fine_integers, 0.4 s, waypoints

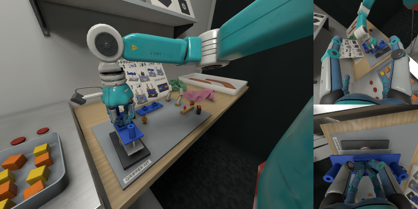R 416 -162 976, 1 -3 -100, 61 -79 3, 3, tips 0 -8 122, 8 0 122, 0 8 122, -8 0 122. L 418 92 1265, 1 -89 -46, -100 -1 0, 126, tips 0 73 123, 73 0 123, 0 -73 123, -73 0 123. Base. Head -42 28. Camera 144 -61 1181, 66 -59 -47, -67 -74 0
41618,-16215,97606,29470,10018,25,262,0,-766,12179,810,0,12229,0,836,12231,-802,0,12217,41849,9236,126541,15559,-15475,9486,12610,0,7273,12311,7280,0,12308,0,-7281,12307,-7281,0,12308,0,0,0,-7333,4870

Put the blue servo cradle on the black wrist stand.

41612,-16146,96566,29477,10031,25,0,0,1041,10960,-1994,200,10027,200,-2064,9932,1995,200,10018,41886,9258,126523,15557,-15477,9493,12610,0,7274,12311,7282,0,12307,0,-7282,12307,-7282,0,12307,14,0,0,-7333,4870
